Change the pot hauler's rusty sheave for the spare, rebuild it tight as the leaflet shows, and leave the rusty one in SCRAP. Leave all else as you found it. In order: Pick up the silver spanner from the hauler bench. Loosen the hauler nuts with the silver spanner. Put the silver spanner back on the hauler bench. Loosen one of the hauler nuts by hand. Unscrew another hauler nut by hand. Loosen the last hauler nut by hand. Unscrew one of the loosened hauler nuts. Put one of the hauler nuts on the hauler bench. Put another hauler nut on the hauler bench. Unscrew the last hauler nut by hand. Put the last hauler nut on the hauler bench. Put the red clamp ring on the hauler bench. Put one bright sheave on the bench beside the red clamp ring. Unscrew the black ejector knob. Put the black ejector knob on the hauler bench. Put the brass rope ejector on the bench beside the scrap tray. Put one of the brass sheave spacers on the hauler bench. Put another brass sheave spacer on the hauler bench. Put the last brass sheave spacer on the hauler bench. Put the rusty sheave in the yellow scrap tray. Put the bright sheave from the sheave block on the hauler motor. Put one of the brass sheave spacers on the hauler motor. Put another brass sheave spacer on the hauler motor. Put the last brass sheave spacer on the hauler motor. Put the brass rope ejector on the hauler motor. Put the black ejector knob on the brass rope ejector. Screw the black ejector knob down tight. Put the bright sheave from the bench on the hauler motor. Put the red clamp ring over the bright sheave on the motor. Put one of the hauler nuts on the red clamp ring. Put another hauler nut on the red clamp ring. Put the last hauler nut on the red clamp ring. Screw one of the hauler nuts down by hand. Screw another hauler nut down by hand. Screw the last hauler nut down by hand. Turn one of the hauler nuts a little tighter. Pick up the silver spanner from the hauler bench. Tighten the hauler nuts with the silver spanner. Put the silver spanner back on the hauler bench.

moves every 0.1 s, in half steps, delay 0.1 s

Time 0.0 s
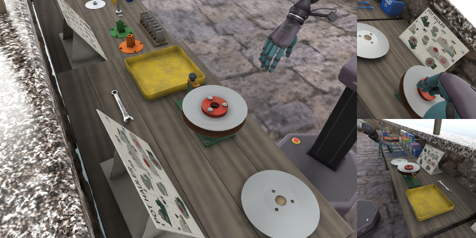C547 R590650461500600500429500430096t515488623i521606624m504606625r487607622l472604602e685557479

hold
Rm500498500
Ri498500500m500481499r500489501l500498501
Ri496500500m500456485r500458494l502476507
Ri495500500m502445462r502437467l506446496
Rm502460457r503450448l507440468
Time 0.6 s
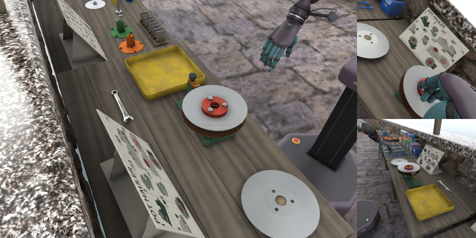C547 R590650461500600500429500430085t515488623i518605624m504571617r487576620l473588608e685557479

Ri498500500m502483470l505463455
Rr501497480l501490465
Rm500499494l500500486
Rt500501500i500499500m500500495r500501495l500501494
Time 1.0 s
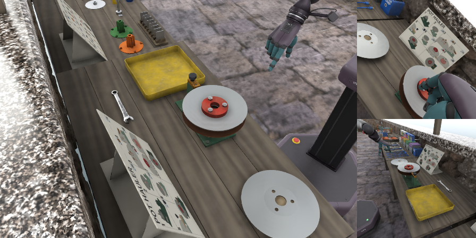C547 R590650461500600500429500430071t515488623i515605624m506543579r490539570l478538564e685557479

R507496491t500512501i500489501
R514492475500502500500t500515501i500487501
R505486448t500513499i500485495
R481482422500504500500t500511493i500486487
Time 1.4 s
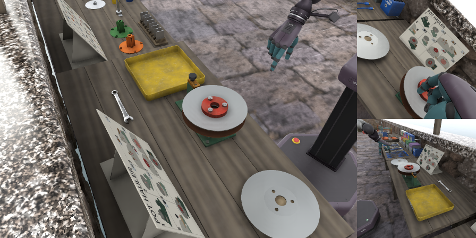C547 R592649458500600500428500430049t515502624i515590624m506543574r490540566l479539560e687556478

R462478399500504500500t501513484i501487483
R455476380500506500500t501510485i501490489
R471474369t501510489i501490495
R494474361500504500500t500509496i500495499
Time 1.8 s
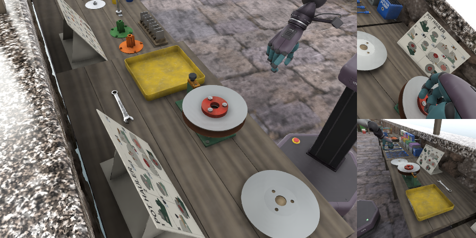C547 R586647444501600500427501432029t517515609i516575608m506543574r490540566l479539560e683557477

R519474363498504502500t500509497i501492497m500500499r500500499l500500499
R540476365498506502500t500503500i500497500m500501500r499500500l501500500
R559476372m500500501r499500500
R574478378500506500500m500500501r500500501
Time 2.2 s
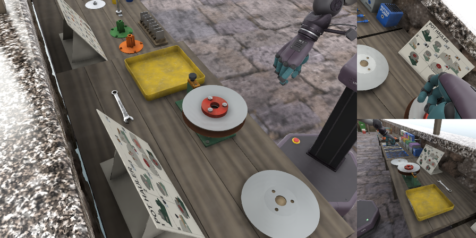C547 R588643422500600500425500434017t517524606i517568607m506544574r490540566l479539559e682557474

R590478389t500504498i501494498m500500499r500500499l500500499
R602478399500506500500t501515495i502485494m500500497r500500497l500500498
R614478418t501501500i500501500m501500500r501500500l500499500
R625478438498504500500t500497502m500500501r500500501l500500501
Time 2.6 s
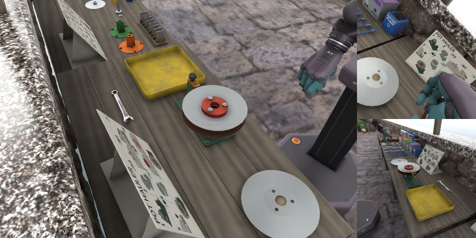C547 R601640404500600501424501436005t517532604i519559604m506543572r490540564l479539558e687557472

R633478461498504500500m500500502
R640480478498504500500
R643480492500506500500
R642480500t500499500
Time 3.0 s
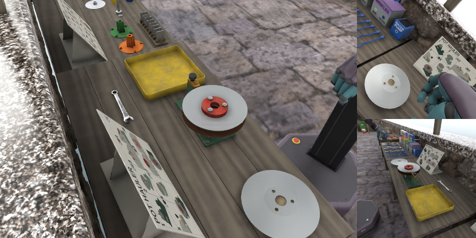C547 R624636397499600500422500437015t517526607i517568607m506543574r490540566l478539560e699556480

R619480498500504500500
R587484489500504500500
R552488485
R526494485
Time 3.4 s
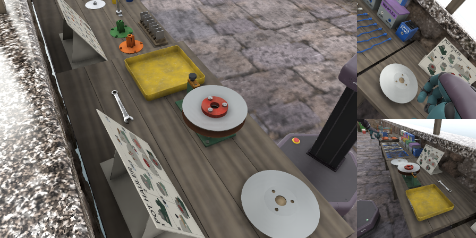C547 R641634395499600500421499439015t517525607i517568607m506543574r490540566l478539560e705557487

hold
hold
hold
hold
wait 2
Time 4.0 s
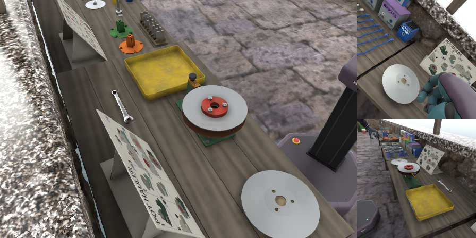C547 R642633394499600500421500439015t517525607i517568607m506543574r490540566l478539560e705557487

R499498504
hold
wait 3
B502498496
B508494486
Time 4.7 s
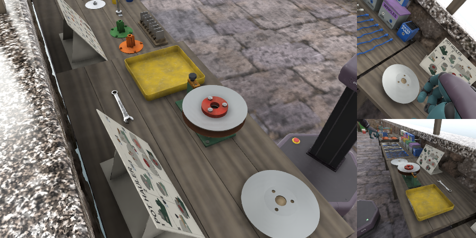C547 R642633394499600500420500439015t517525607i517568607m506543574r490540566l478539560e705557487

R496500503 B516487471
R492500503500500498500 B524480456
R492502501 B531474443
B536469434
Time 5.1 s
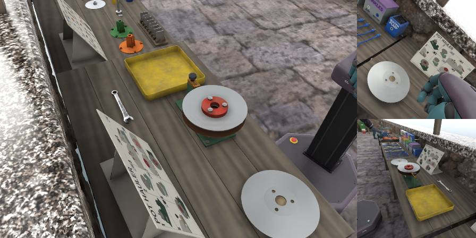C547 R620633402500600500414500449015t517525607i517568607m506543574r490540566l478539560e693557487

B539466427
B541464423
B541464421
B540464423
